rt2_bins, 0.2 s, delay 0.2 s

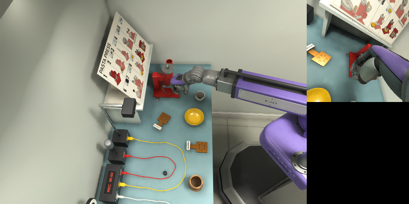R 580 359 939, 0 0 -100, 89 45 0, 20, tips 14 27 122, 23 62 123, 5 63 123, -8 29 66, -17 31 57. Base. Camera -31 706 1992, 50 -16 -85, -48 -87 -12

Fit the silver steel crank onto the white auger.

0 150 123 157 128 128 153 240 128 128 128 128 128 128 128 128 128 128 128 128 128 128 128 128 128 128
